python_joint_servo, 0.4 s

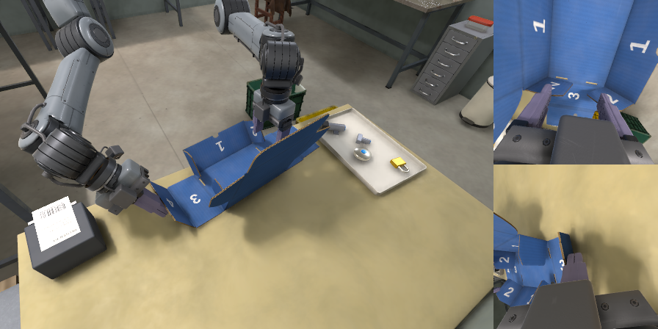R joints 34 -9 41 61 -52 -76 21, 642 -203 59, 35 51 -78, 6 -85 -53, 0. L joints 32 -9 -5 68 -24 -102 -50, 592 111 92, 1 0 -100, -99 -13 -1, 76. Torso joints 488. Base. Camera 974 -211 555, -54 36 -76, 52 86 4
right.servo_j([0.588, -0.164, 0.708, 1.061, -0.914, -1.332, 0.373])
right.gripper.move(0.000)
left.servo_j([0.566, -0.152, -0.080, 1.189, -0.423, -1.781, -0.878])
left.gripper.move(0.076)
torso.move(0.488)
base.move(0.000, 0.000, 0.000)

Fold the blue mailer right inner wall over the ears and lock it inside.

right.servo_j([0.584, -0.165, 0.707, 1.064, -0.914, -1.330, 0.373])
right.gripper.move(0.005)
left.servo_j([0.554, -0.145, -0.086, 1.179, -0.425, -1.766, -0.875])
left.gripper.move(0.060)
